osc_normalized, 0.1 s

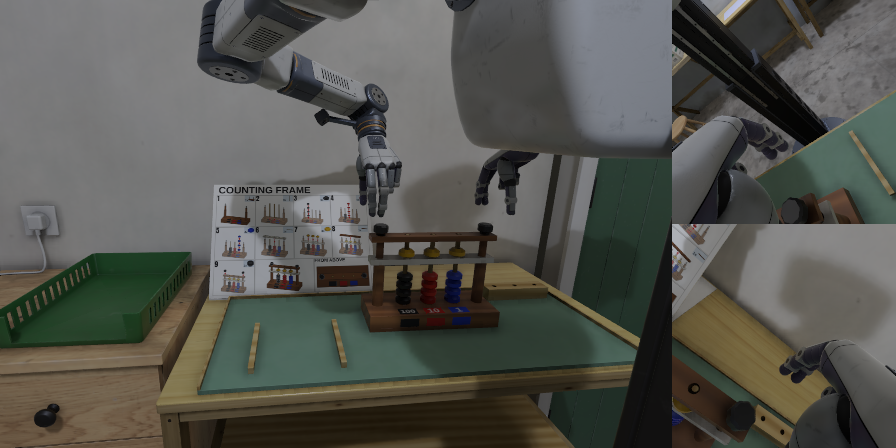R 455 -140 268, 0 0 -100, 100 5 0, 86, tips 15 -4 125, 24 97 126, 7 97 126, -10 40 66, -21 40 59. L 451 134 269, 0 0 -100, 100 5 0, 86, tips 15 4 125, 23 -97 126, 7 -97 126, -10 -40 66, -21 -39 59. Base. Camera -254 295 411, 96 -13 -25, -13 -99 2

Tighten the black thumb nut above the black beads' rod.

[0.013, -0.103, 0.014, -0.001, -0.001, 0.098, -0.86, 0.000, 0.000, 0.000, 0.000, 0.000, 0.000, 0.000, 0.000, 0.000, 0.000, 0.000, 0.000, 0.003, -0.006, 0.010, -0.015, 0.106, 0.016, 0.000, -0.003, 0.096, -0.87, 0.000, 0.000, 0.000, 0.000, 0.000, 0.000, 0.000, 0.000, 0.000, 0.000, 0.000, 0.000, 0.000, 0.000, 0.000, 0.000, 0.000, 0.000]
